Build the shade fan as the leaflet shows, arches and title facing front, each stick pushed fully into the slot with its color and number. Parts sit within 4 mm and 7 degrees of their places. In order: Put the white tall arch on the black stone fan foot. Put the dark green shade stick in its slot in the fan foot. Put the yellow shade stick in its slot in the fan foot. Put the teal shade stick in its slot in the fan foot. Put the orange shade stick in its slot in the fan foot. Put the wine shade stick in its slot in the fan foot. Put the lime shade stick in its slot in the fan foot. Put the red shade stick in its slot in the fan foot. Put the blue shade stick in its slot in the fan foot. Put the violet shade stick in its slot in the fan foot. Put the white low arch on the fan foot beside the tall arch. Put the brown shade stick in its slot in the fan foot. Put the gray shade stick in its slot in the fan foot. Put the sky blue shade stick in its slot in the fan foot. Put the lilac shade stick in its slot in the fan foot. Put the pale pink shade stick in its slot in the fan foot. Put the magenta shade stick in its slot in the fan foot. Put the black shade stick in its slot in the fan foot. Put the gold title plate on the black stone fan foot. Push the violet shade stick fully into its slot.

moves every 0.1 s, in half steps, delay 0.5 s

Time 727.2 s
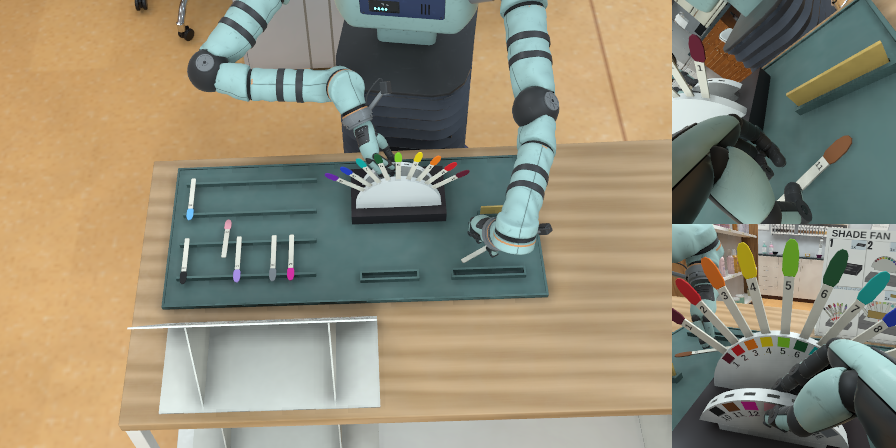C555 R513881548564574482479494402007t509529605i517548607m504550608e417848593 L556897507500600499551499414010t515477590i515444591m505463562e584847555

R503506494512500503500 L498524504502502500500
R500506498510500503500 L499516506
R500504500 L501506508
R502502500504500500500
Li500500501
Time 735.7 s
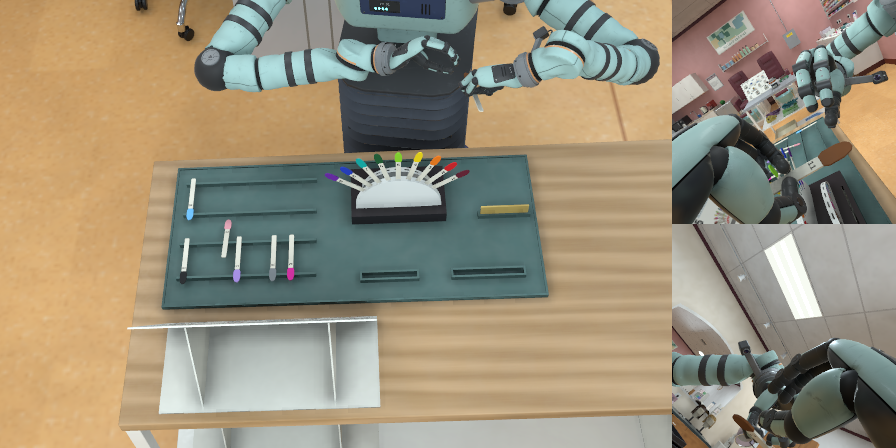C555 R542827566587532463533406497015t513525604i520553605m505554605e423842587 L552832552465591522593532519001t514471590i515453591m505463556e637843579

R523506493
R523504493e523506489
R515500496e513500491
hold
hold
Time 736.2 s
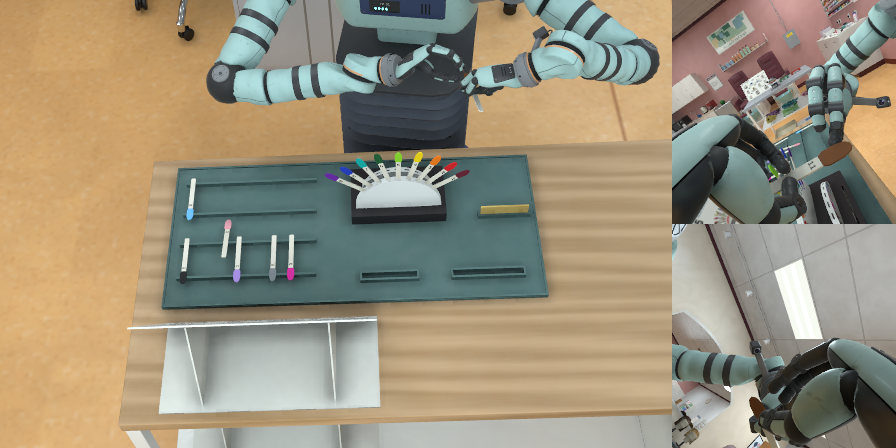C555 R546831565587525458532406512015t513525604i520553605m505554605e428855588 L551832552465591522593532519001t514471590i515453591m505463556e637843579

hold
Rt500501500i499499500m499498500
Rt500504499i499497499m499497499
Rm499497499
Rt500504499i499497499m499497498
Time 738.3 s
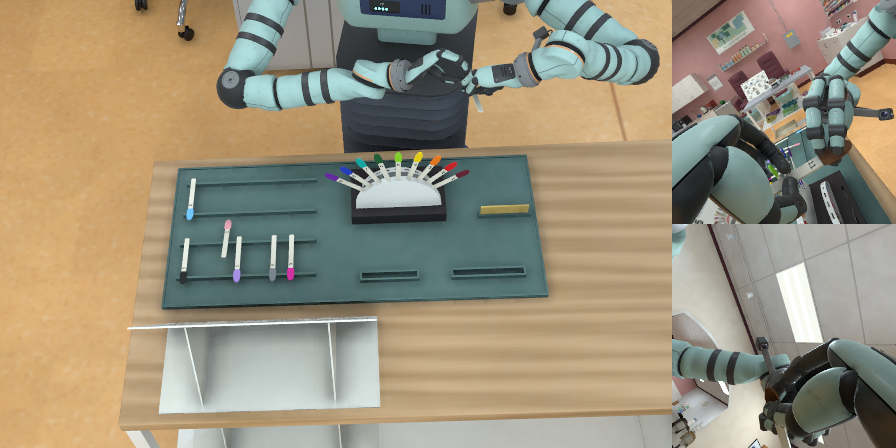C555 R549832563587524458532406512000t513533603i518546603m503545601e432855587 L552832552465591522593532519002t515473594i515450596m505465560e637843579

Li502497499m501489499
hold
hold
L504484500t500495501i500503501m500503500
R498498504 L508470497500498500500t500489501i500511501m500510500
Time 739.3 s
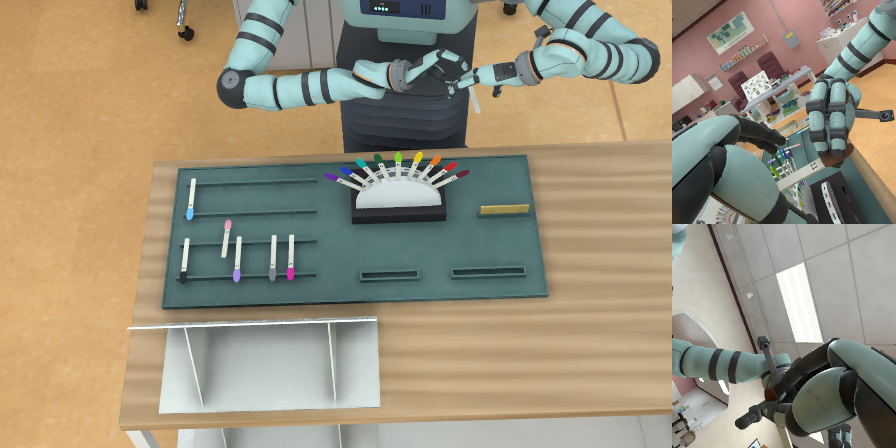C555 R549832563587524458532406512000t513533603i517546603m504544600e432855587 L553829552464591522593532520078t513506604i520415605m505415605e637840579

R492524499547522510500e508464485 L441488471532462502500t500488500i500512500m500512500
R489524487547522510500e510472487 L431500472534460504500t500490500i500505500m500510500
R489522477547522510500e512472487 L429508474534460504500t500497500i500505500m500505500
R489520473547522510500 L428512476532460502500t500497500m500503500
R491520473547524512500 L428514477532460502500t500497499i500504499
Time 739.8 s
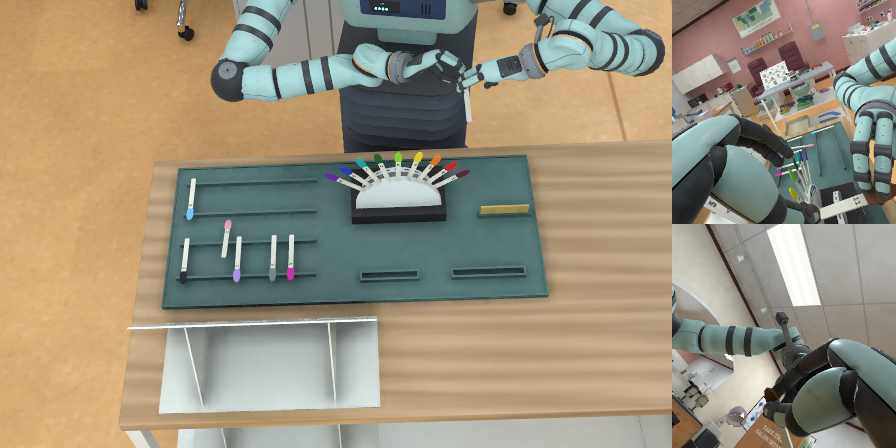C555 R547838565578544456537410475000t513533603i517546603m504544600e431844583 L547821546457585531585525546035t513485605i520438605m505436605e636833576

R489520473547524512500 L428514479532460504500t500498500i500501500e458496467
R489520471547522510500 L430516480534458504500t500497499i500502499m500502499
R489520471547522510500e513460489 L428516479534458504500t499500500i500499500m500501500
R487522470547524510500e515456490 L428516479532460502500t500501500
R485522472547524510500 L428518481532460502500
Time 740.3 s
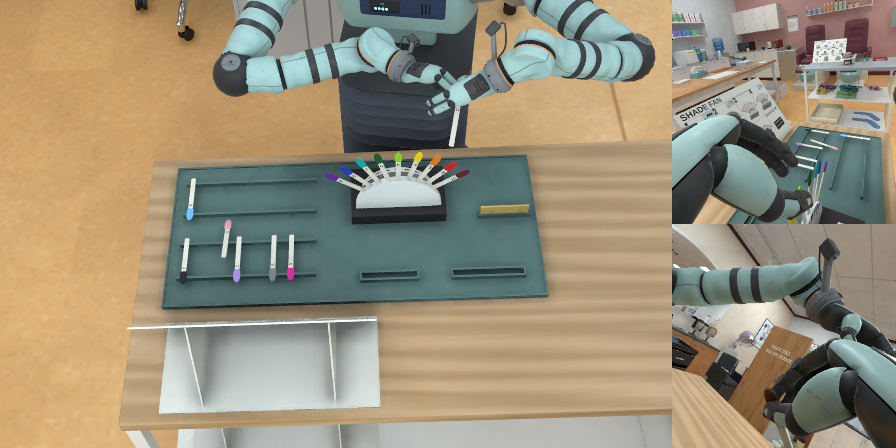C555 R545845558566567465534432435000t513533603i517545603m504544600e434837579 L529824539444574539564507577021t513478605i520444605m505444605e628828568

R485524474545522509500 L428518479534460502500t500501500
R486522480539518509500 L428514479534460504500
R487518488534514506500 L430514480532460504500
R486518496522510505500 L434512482530462502500
R488518501510506503500 L439508485528466501500
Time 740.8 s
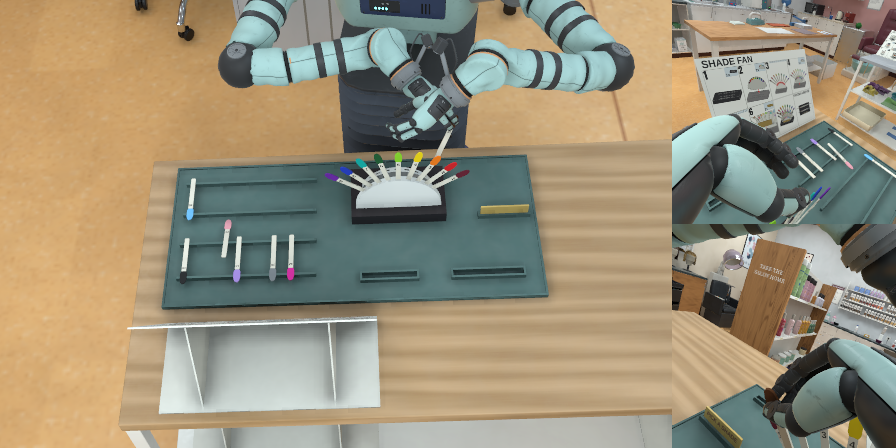C555 R541853550554583487520472406000t513533603i517545603m504544600e438827576 L509829532428559537531480593020t513477604i520444605m505445605e614825559

R492510501 L451504488522472501500
L465502492514480500500
L482500498506490501500
hold
hold
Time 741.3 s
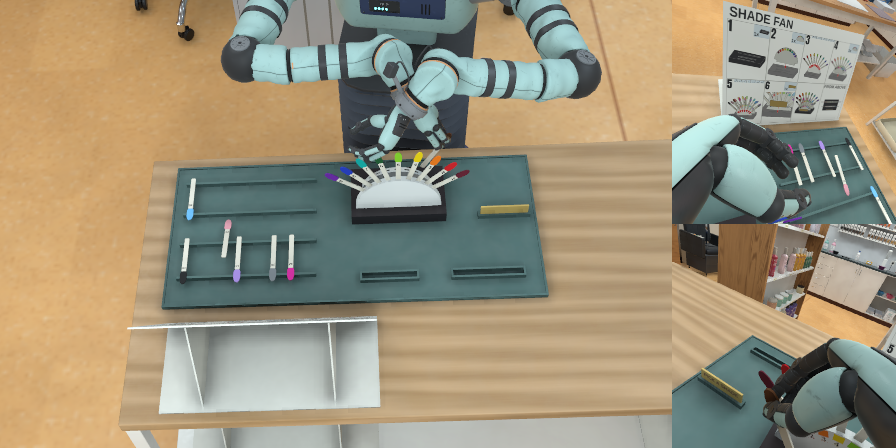C555 R538860547549587504509499400000t513533603i517545603m504544600e440824576 L489832525415547525497449586020t513477604i520444605m505445605e596821553

hold
hold
hold
hold
R500498502
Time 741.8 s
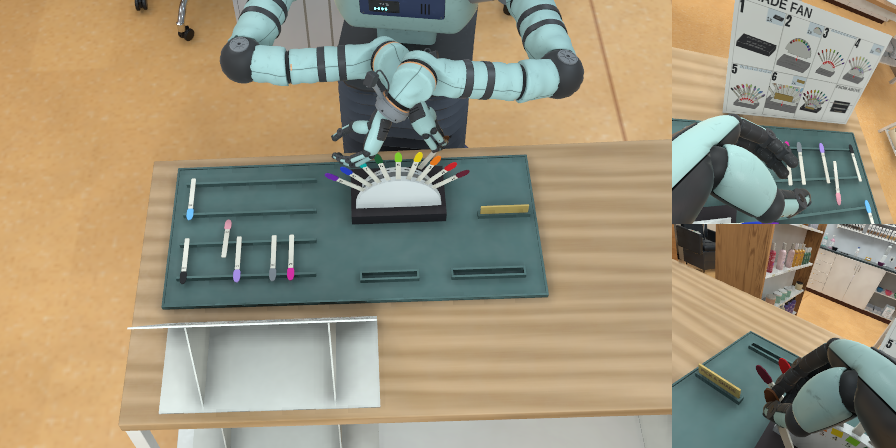C555 R538860547549587504509499400000t513533603i517545603m504544600e440824576 L486833524414546521491445583020t513477604i520444605m505445605e591820552

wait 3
R496500502504498498500
R494504501506496499500
R494506501506494499500
R494504501506496499500
R496502502504498500500
R498502502
R498502502
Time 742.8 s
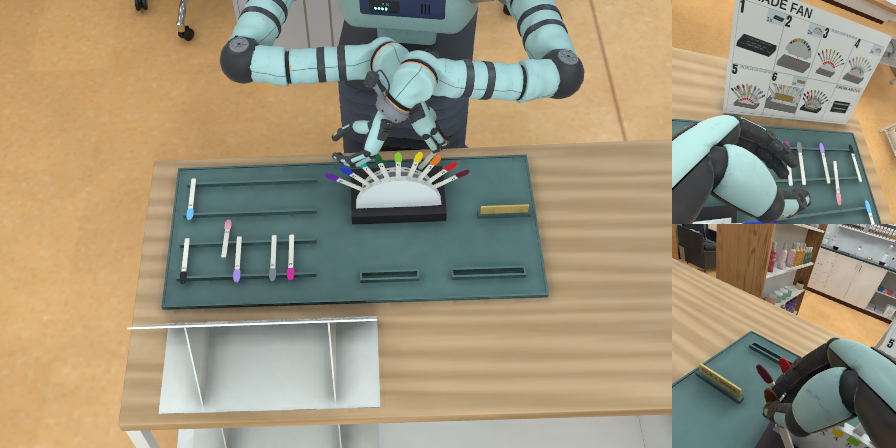C555 R537860546549587506510501401000t513533603i517545603m504544600e439825576 L486833524414546521491445583020t513477604i520444605m505445605e591820552

R498502502
R498502502
R496504502
R496504502
R496504504
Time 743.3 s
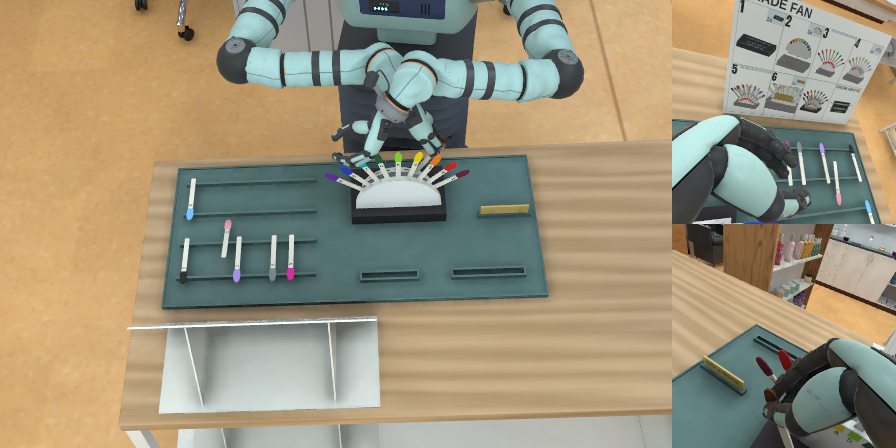C555 R536862546549587510513505401000t513533603i517545603m504544600e437826577 L486833524414546521491445583020t513477604i520444605m505445605e591820552

R498502504
hold
hold
R498502502
R494506501
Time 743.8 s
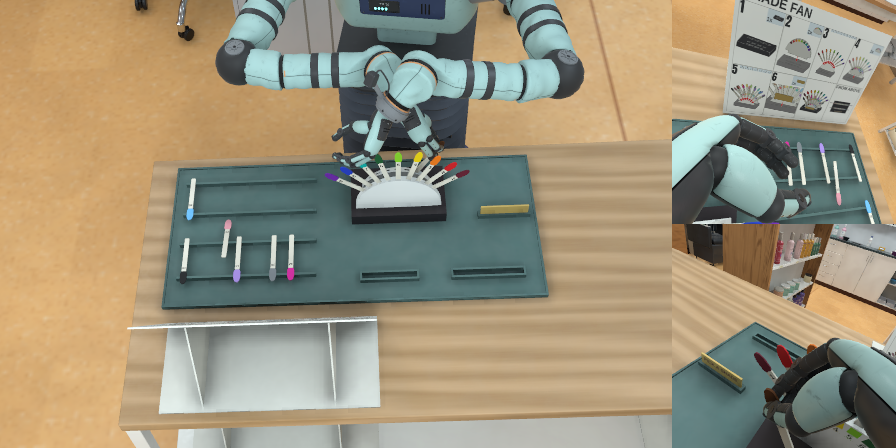C555 R535864546549587510513504401000t513533603i517545603m504544600e437827577 L486833524414546521491445583020t513477604i520444605m505445605e591820552

R492510503
R492512503
R494510501
R496508502
R498504504
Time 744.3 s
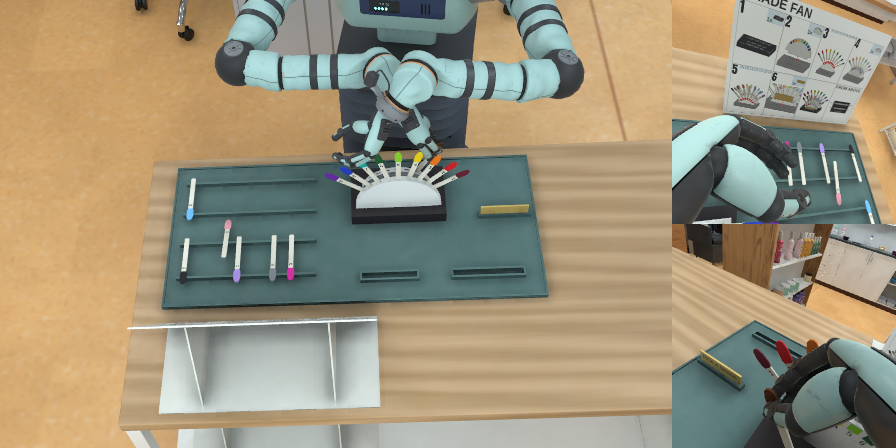C555 R534865546549587510513504401000t513533603i517545603m504544600e436828577 L486833524414546521491445583020t513477604i520444605m505445605e591820552

R498500504
R498500502
hold
hold
Rt500503499i500498499
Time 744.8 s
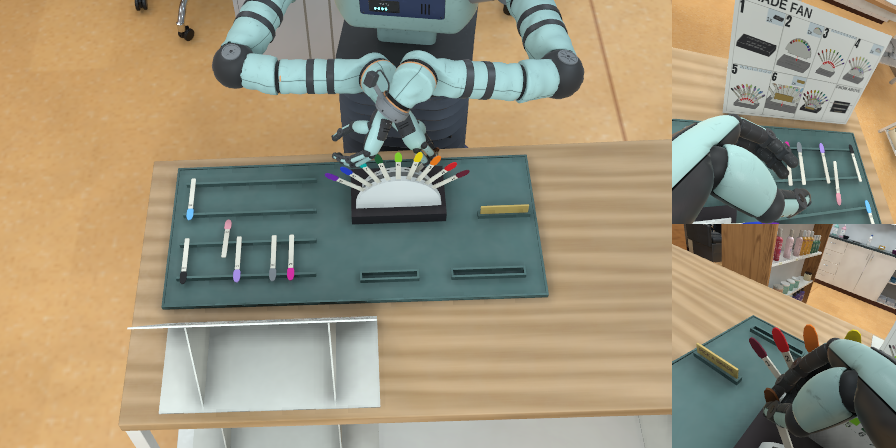C555 R533868546549587510513504401000t513533603i517545603m504544600e434830578 L486833524414546521491445583020t513477604i520444605m505445605e591820552

R498496502t500501500i500499500m500499500
R494488501t500499500i500501500m500501500
R488476501t500499500i500502500m500502500
R486470500500498500500t500498500i500502500
R486472500500496502500
R481474504496490504500t499495500i501503501m500502502
R479474512489480507500t499495501i501503502m501504504
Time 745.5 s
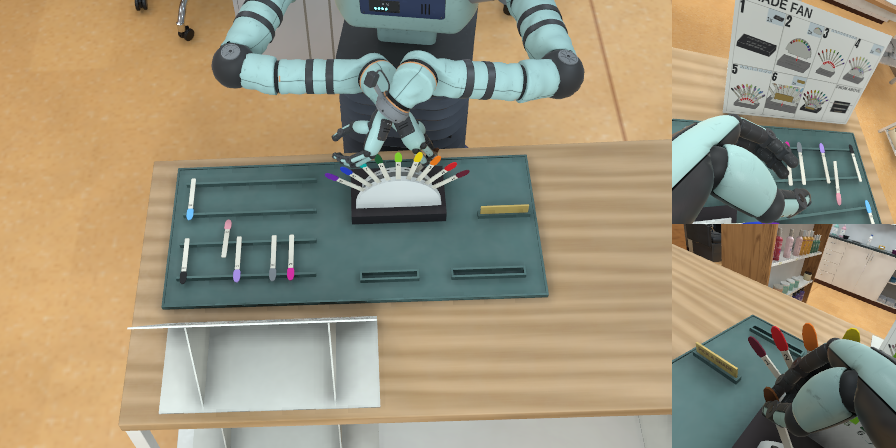C555 R532868546549587510513505401000t514532604i517546603m503545601e434830579 L486833524414546521491445583020t513477604i520444605m505445605e591820552

R471478525484474512500i502504502m501505504
R466482536484468514500t499497500i502503501m501505502
R467486540484468512500m501504501
R472490537486472513500t500499500i501502500
R479492528491480509500
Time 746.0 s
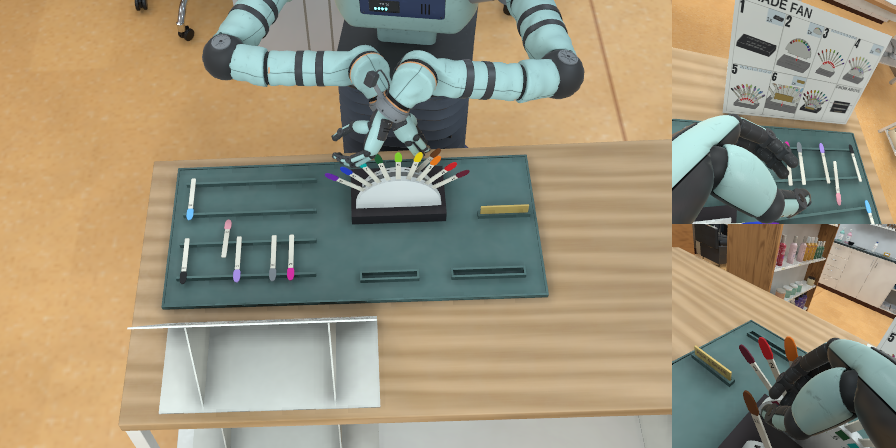C555 R526860547544589511524500403009t513528604i518550604m504549603e429825581 L486833524414546521492445583020t513477604i520444605m505445605e591820552

R486494518493486505500
R493496511498492504500
hold
R502496502
hold
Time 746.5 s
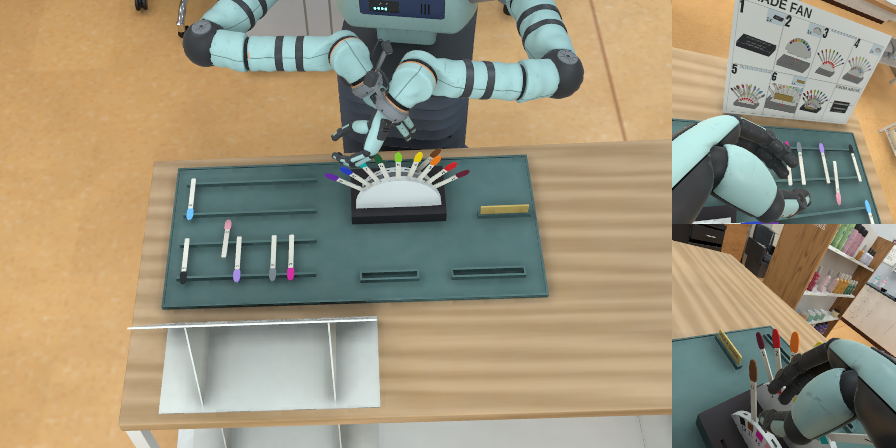C555 R518858555533594508546492412015t513525604i520553605m505553605e420821587 L486833524414546521491445583020t513477604i520444605m505445605e591820552

hold
hold
Rt500499500i500502501
Rt500491502i499511503m500495497
Rt500479502i497523502m499485481
Rt500470500i494529499m500483467
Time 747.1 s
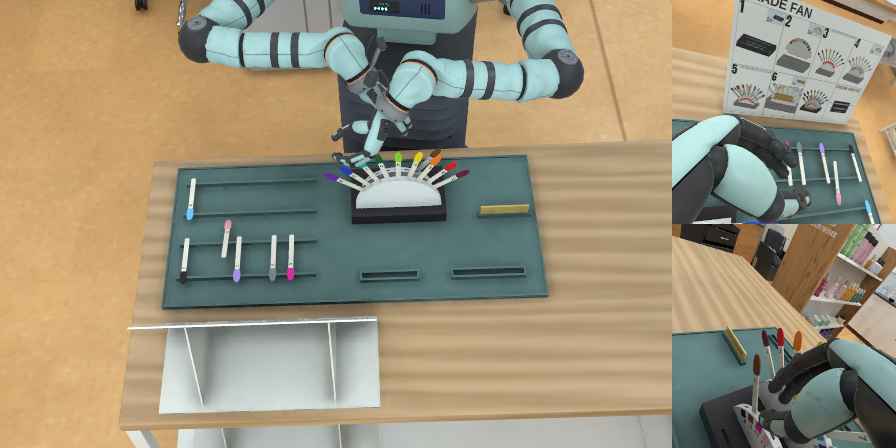C555 R517858557531595508549491413015t513525604i520553605m505553605e419820587 L486833524414546521491445583020t513477604i520444605m505445605e591820552

Rt500472497i495525496m500490464
Ri495515496m501499477
Ri497506498m501500489
Rm500500496
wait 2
R481502494496494504500t500508500i500495501
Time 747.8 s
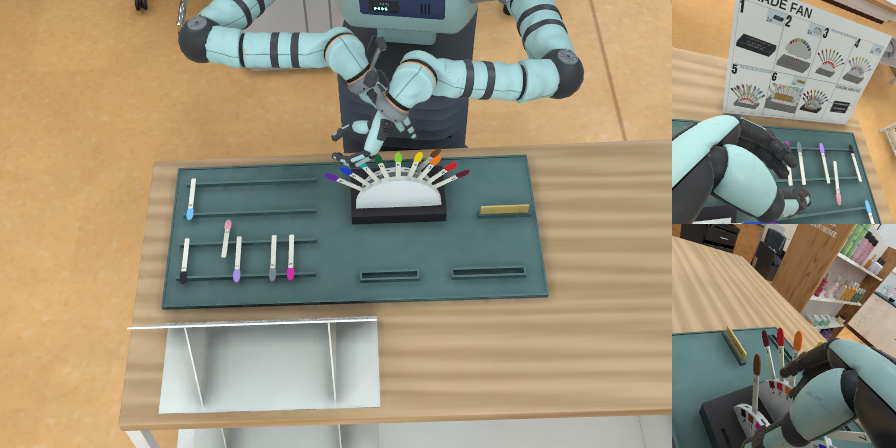C555 R517858557531595508549491413056t513493604i514586605m505537566e419820587 L486833524414546521491445583020t513477604i520444605m505445605e591820552

R457504485491486505500t500513496i500489498
R437496489489480507500t500516490i500489495
R422486499489478511500t500513487i500488488
R417480502489476511500t500511490i500489488
R418480498489476511500t501511495i501489492
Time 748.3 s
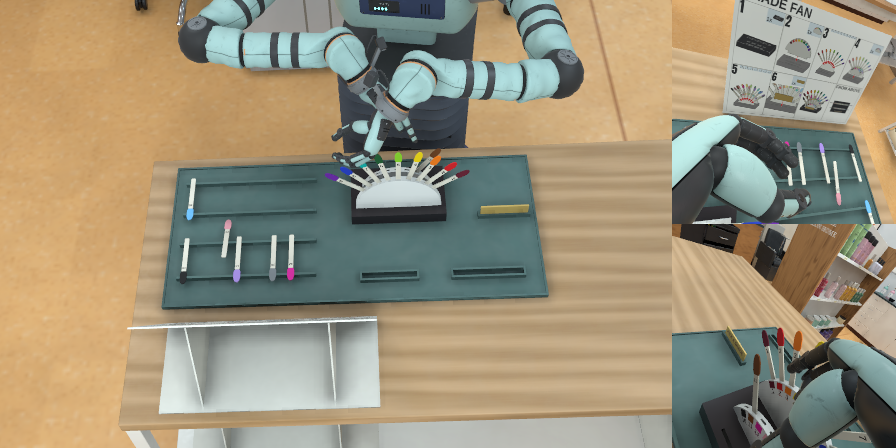C555 R516858556530595508550491414060t513490603i513589604m505537562e417820588 L486833524414546521491445583020t513477604i520444605m505445605e591820552

R417486486487476511500t501510498i501490497
R421496473489476511500t501511500i501489500
R426506461489476511500t500502500i500499500
R433514454487476511500t500500499i500499499m500500498
R438522448486476513500t500497500i501496500m501500500
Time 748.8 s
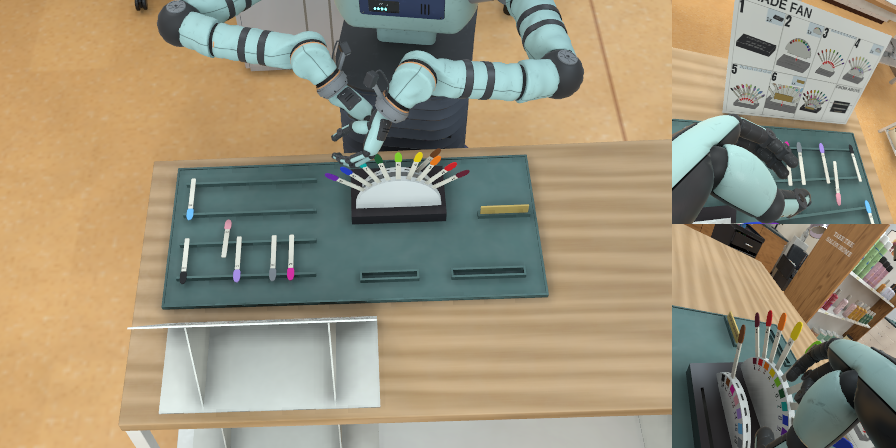C555 R494855554520598502569487429027t513512591i513567592m505537562e403817603 L486833524414546521491445583020t513477604i520444605m505445605e591820552

R444528445486476513500t500500499i500495500
R450532444487476511500t500503500i500495500m500500501
R452534442486476513500t500504500i500498500
R457536441486476513500t501504500
R459542439486478513500t500501499i500498499
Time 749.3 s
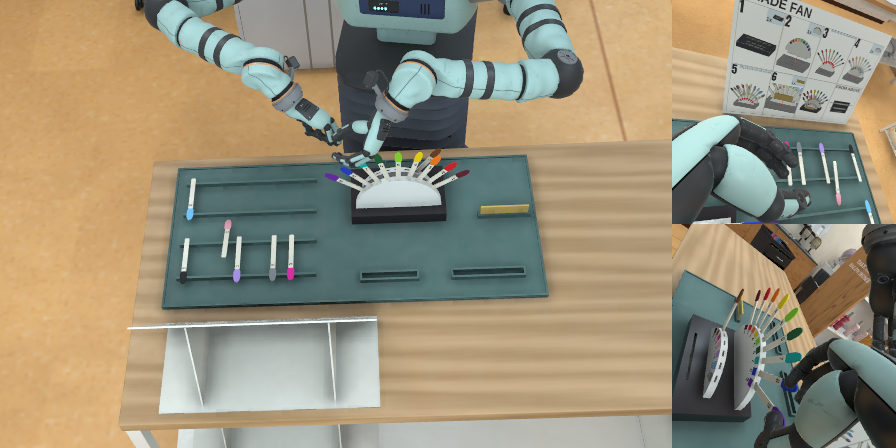C555 R473859542511599493585487448017t514519590i514560591m505537561e399821610 L486833524414546521491445583020t513477604i520444605m505445605e591820552

R461544439486478513500t501500500i500499500
R465546441486476513500t500499500i500499500
R469548442486476513500t500502500i500497500m500500498
R470550444486478513500t499500500i500499500m500500501
R476554451486480513500t500501500i500501500m500500501
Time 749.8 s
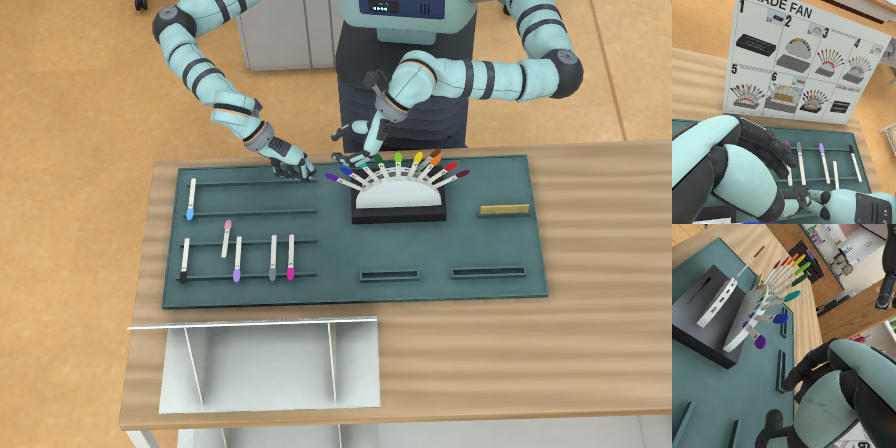C555 R459869524505599484595491471011t514523590i514555591m505537562e404831602 L486833524414546521491445583020t513477604i520444605m505445605e591820552

R482556462487482511500m500500501
R492546479491486507500
R498532496495494505500
R502516502
R504502502498500502500
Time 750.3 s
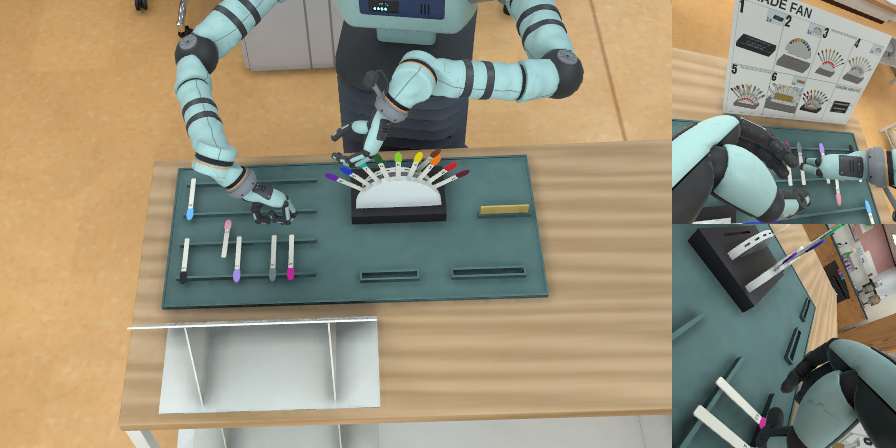C555 R450883509501597474600497491009t514523590i515553591m505537562e417840591 L486833524414546521491445583020t513477604i520444605m505445605e591820552

hold
R502496502
hold
hold
hold
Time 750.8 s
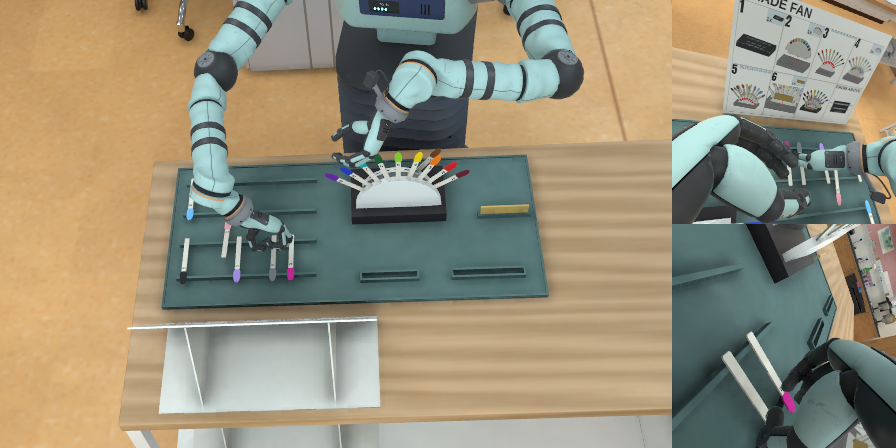C555 R448893505500595469600500500010t514523590i515555591m505537562e422844588 L486833524414546521491445583020t513477604i520444605m505445605e591819552

R504494504
hold
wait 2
R502512502
R502526502500500498500
R504526502
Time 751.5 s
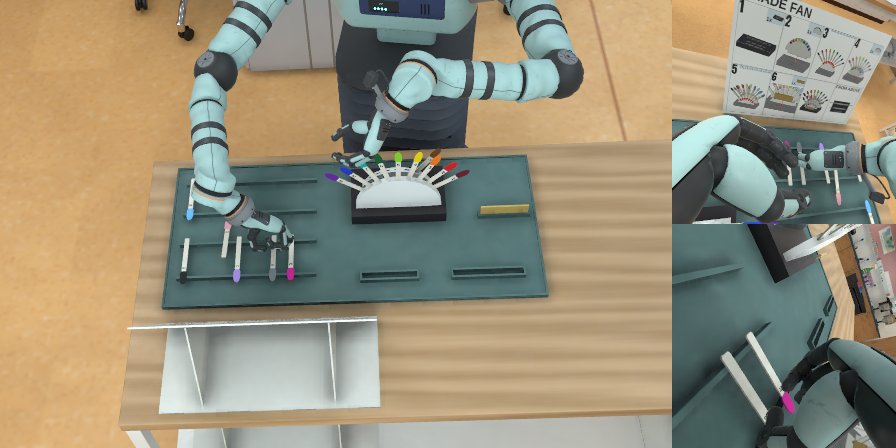C555 R448892505499595469600501500010t514523590i515555591m505537562e422844588 L486833524414546521491445583020t513477604i520444605m505445605e591820552

R504520502
hold
R502500504
hold
hold
Rt500502500i500497500
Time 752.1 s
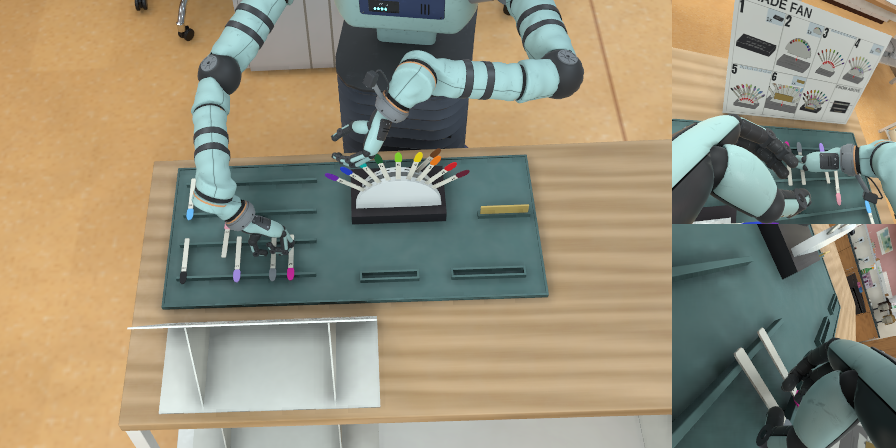C555 R449899504500595469600500500010t514523590i515555591m505537562e425847588 L486833524414546521491445583020t513477604i520444605m505445605e591820552

R504496504t500505500i500495500
hold
Ri500495500
Ri500495500
Rt500501500i500495500
Rt500501500i501495500
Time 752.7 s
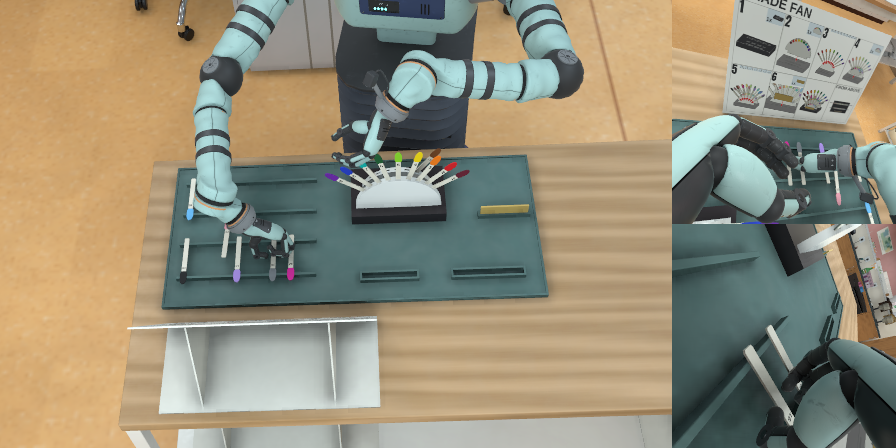C555 R449899505500595469600500500007t514525590i515553592m505537562e424847588 L486833524414546521491445583020t513477604i520444605m505445605e591820552

Rt500498500i500499500
Rt500501499i500498498m500500499
R502496502t501502499m500500497
Rt501504499i501497499
Rm500500497
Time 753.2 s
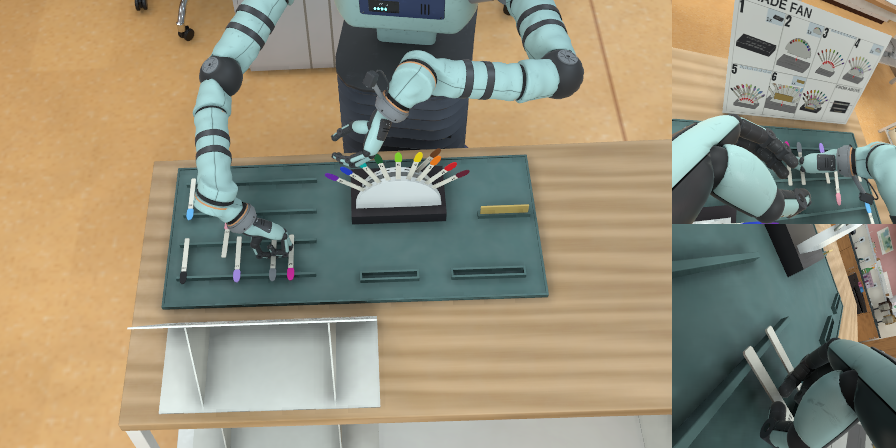C555 R449899505500595469600500500001t514528590i515547592m505537562e424847588 L486833524414546521491445583020t513477604i520444605m505445605e591820552

Rm500500497 L500500502t500498500i500501500m500502500
R502488504e501490494 L488514501502498498500i501500500m500501500
R502480504m500500498 L476530501504496496500t500495499i500501500m500502499
R500476504498500500500i500497498m500500498 L460548501506494497500t500501500i500500501m501500500
R503472506494500497500t500502499i500498499m500500499 L448564500507492495500t500497500i500501500m500502500
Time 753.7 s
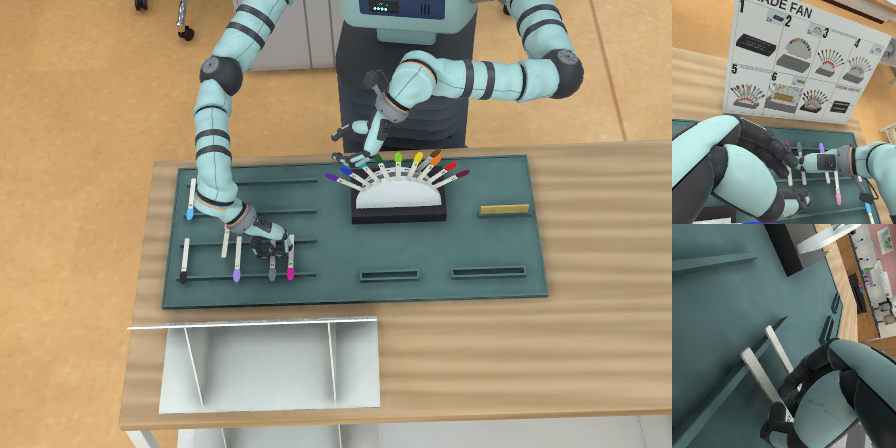C555 R449899505500595469600500500001t515528590i516546592m505537560e425847588 L486833524414546521491445583020t513477604i520444605m505445605e591820552

R504464519485500494500 L444568499507492495500t500501501i500501500m500500501
R506454533475502491500m500500501 L445564502505492495500t500498500i500502500m500501500
R512446554463504486500 L457550503505494495500t500501500m500499500
R518442571456504481500 L471534503502496496500
R523442581454502481500t500504499i500497499 L488516503
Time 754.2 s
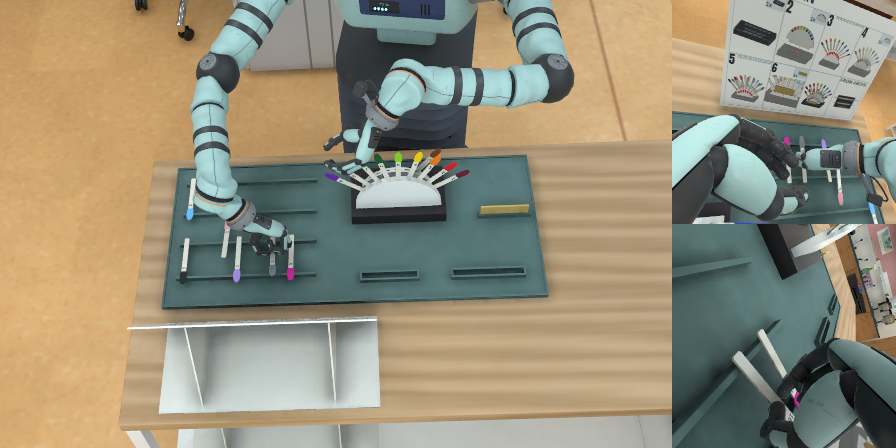C555 R449895505500595468600500500001t515528591i516546592m505537556e421845589 L479842523414547521487442581017t513475604i520445605m506446605e582824551

R527446582452502480500t500504498e451524605
R533454566454502483500i500496498
R537462547460502483500m500500499
R529470528469502486500
R518476516479502491500i500497499
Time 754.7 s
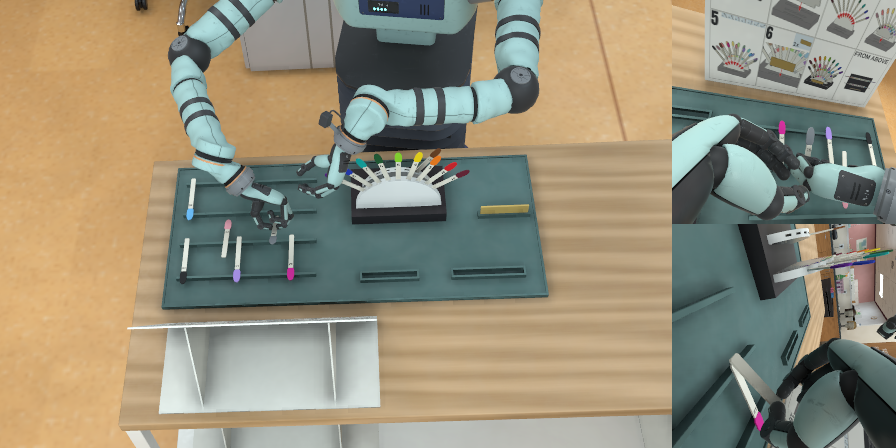C555 R452882517509579440599488499001t515528591i516546592m505537557e401849614 L466857523416551519481439577016t513475604i520446605m505446605e571829552

R511484509489500495500t500501500i500498499
Rt500503502i500499501m500500507
hold
Rt500504501
Rt500500499
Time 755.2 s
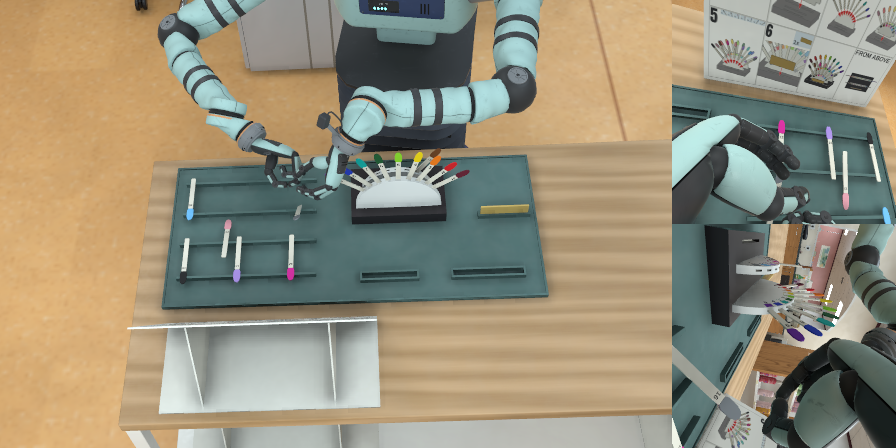C555 R460870530516550415596474503000t515532589i516543591m505537556e397855630 L467857522416551518480439577016t513475604i520447605m505446605e571829552

Rt501502498i501497498m500500499
Rm500500497
Rt500503499
R504498502502500500500t500502499
R504502502512498503500t500499500i500502499
